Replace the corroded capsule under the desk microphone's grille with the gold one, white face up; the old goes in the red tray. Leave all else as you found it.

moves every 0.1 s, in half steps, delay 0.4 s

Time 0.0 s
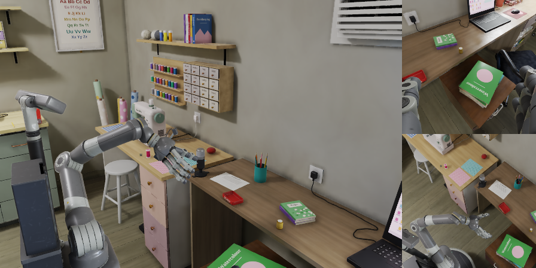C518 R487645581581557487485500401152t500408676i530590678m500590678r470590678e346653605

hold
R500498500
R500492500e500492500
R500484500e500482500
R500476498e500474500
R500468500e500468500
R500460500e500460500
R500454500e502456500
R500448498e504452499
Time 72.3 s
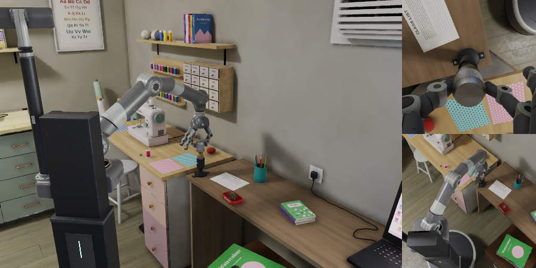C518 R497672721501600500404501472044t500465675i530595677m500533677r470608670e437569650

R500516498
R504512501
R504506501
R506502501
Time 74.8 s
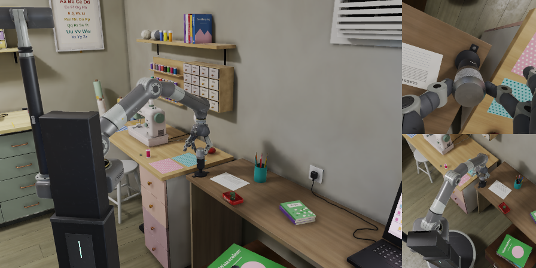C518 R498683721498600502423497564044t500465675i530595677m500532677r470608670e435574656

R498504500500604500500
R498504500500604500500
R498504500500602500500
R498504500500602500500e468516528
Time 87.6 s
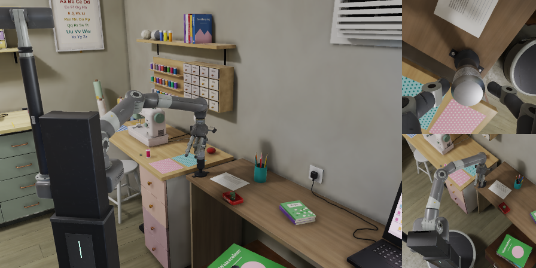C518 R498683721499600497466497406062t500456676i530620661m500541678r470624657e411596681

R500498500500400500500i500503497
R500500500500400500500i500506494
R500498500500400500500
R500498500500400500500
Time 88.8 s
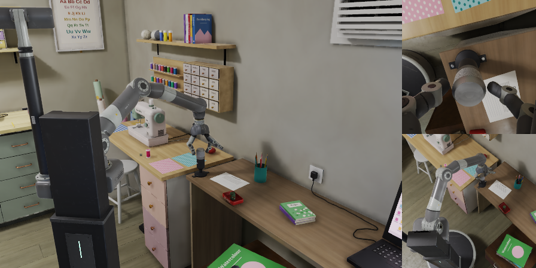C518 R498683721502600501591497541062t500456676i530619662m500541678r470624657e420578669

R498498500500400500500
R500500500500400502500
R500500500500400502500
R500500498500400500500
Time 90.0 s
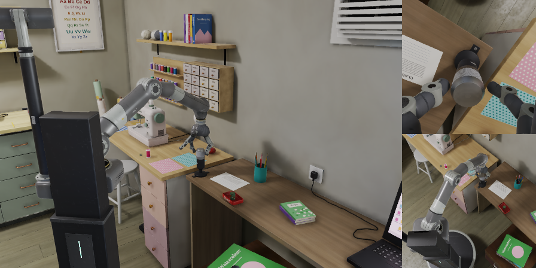C518 R498683722497600501407497538062t500456676i530619662m500541678r470624657e436575656

R498500500500490500500t500512500
Rt500502500m500497500
R498500500t500509498i500503497m500486496r500497502
Rt500518494i500499500m500472490r500494505
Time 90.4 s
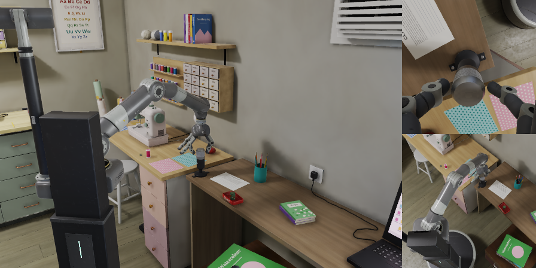C518 R498683721497600499403497476060t500457676i530619662m500540678r470624657e440576653

Rt500524492i500496503m500466486r500493506
Ri500495504m500468488r500492506
Rt500525492i500497502m500465486r500492506
Ri500498501m500465487r500492506
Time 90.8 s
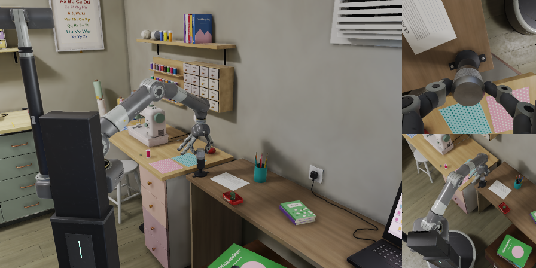C518 R498683721497600499404497472048t500462676i530618662m500533678r470623658e440576653

Ri500498501r500492505
R498498500500512502500i500495503r500492505
R498498500500540500500i500494504r500494504
R498500500500570500500i500494503r500493504
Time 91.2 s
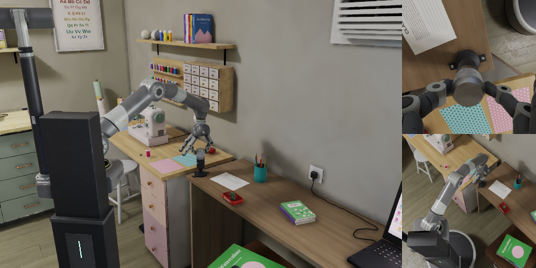C518 R498683721497600499404497472045t500464675i530611669m500532677r470614666e440576653

R498498500500588500500
R498498500500598500500i500498501r500498501
R498500500500602500500i500496502r500498501
R498498500500602500500
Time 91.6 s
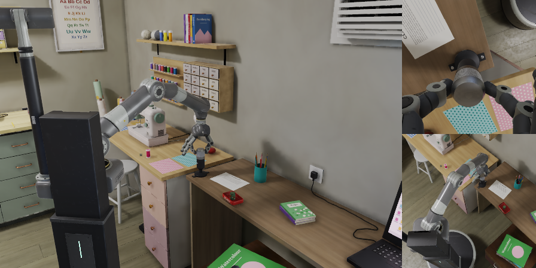C518 R498683721497600499402497480045t500464675i530607671m500532677r470606671e439576653

R498498500500602500500
R498498500500602500500i500497501
R498498500500600500500
R498500500500600500500i500497501r500499500e470502524
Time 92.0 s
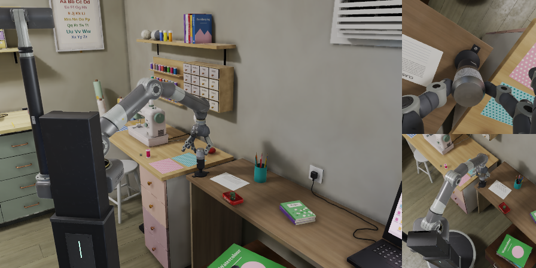C518 R498683722498600502416497554045t500464675i530601674m500532677r470601674e436575656

R498498500500600500500
R498498500500602500500
R498500500500602500500r500497501
R498500498500600500500
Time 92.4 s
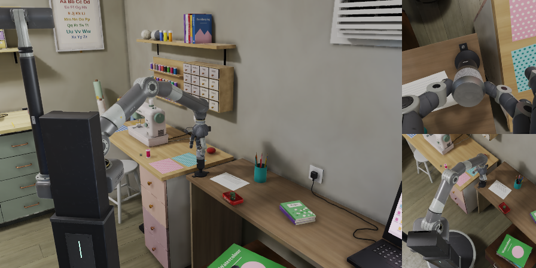C518 R498683722499600503478497597045t500464675i530597676m500532677r470599675e431574660

R498498500500600500500
R500498500500602500500
R498498500500602500500
R498500500498600500500e472526528
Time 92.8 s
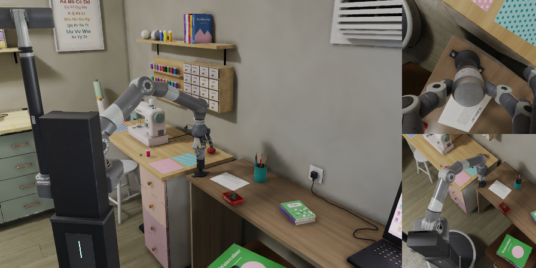C518 R498683722501600503544497590045t500464675i530595676m500532677r470598675e425575665

R498498498498600500500
R498498498500600500500
R498500498500600500500
R498500498500600500500
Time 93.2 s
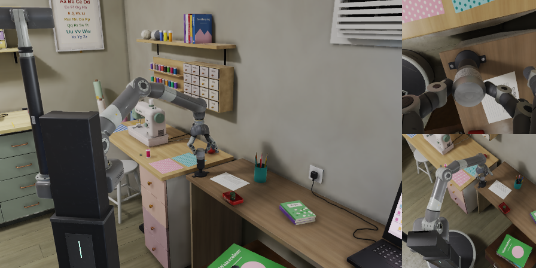C518 R498684722503600501594497533045t500464675i530595676m500532678r470596676e419579670

R498500498500602500500
R498498498500602500500
R498498498500600500500e489534519
R498500498500600500500
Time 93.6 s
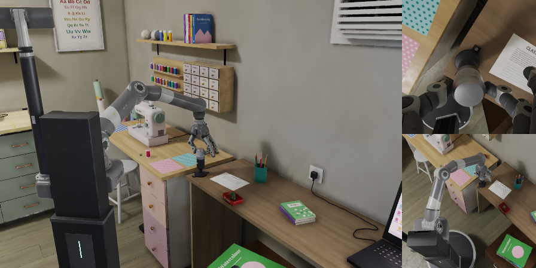C518 R498684721503600498587497450045t500464675i530595676m500532678r470596676e415584675

R498500498500600500500
R498498498500594500500
R498500500500582500500
R498500500502570500500
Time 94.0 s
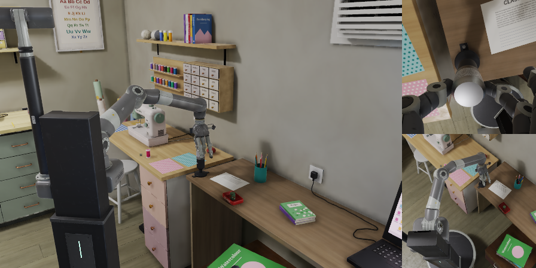C518 R498684721501600497536497407045t500464675i530595676m500532678r470596676e412591679

R498498500502558500500
R498498500500548500500
R498498500500542500500
R498498500500534500500
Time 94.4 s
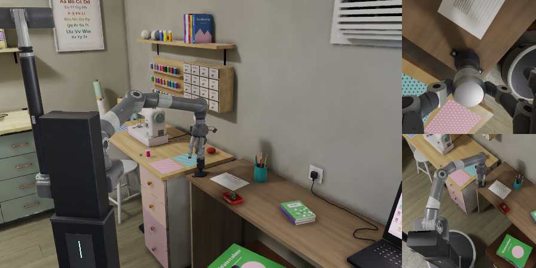C518 R498684721499600497464497407045t500464675i530595676m500532678r470596676e411597681

R498498500500528500500
R498498500500522500500
R498498500502520500500e495508503
R498498500502518500500
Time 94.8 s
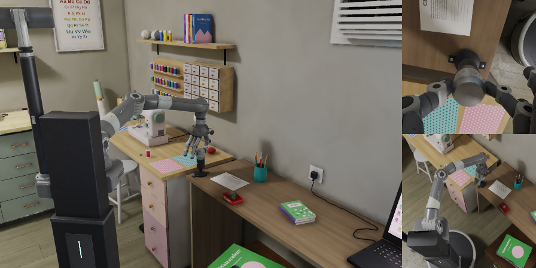C518 R498684721498600498426497433045t500464675i530595676m500532678r470596676e410600682

R498498500500518500500
R498498500500518500500
R498498500500518500500
R498498500500518500500
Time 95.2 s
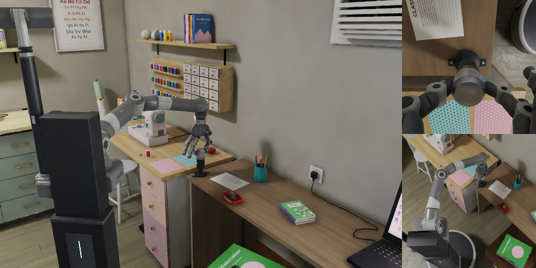C518 R498684721498600498416497446045t500464675i530595676m500532678r470596676e410602683

R498498500500518500500
R498498498500518500500
R500498498500496500500
R500500498
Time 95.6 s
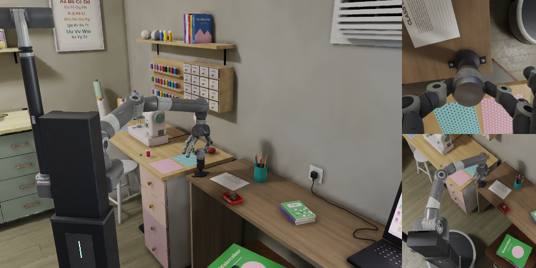C518 R498684721497600499408497460045t500464675i530595676m500532678r470596676e410603683

hold
hold
hold
R500498498t500517496m500474492
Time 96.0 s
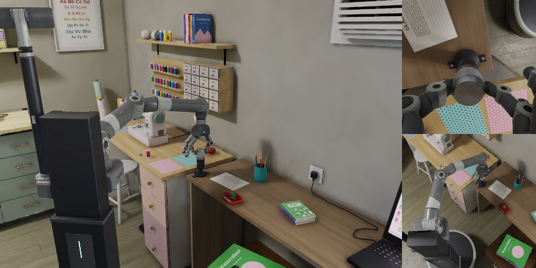C518 R498684722497600499406497465044t500464675i530595676m500532678r470596676e410604683

R500496498t500505499m500492498
Rt500499500m500501500
R500496498t500498500m500502500
R500490498500496500500t500497500m500503500
R500478500500488500500t500496500i500502499m500504500r500502499
R498460500500478500500t500487500i500515492m500513500r500515492
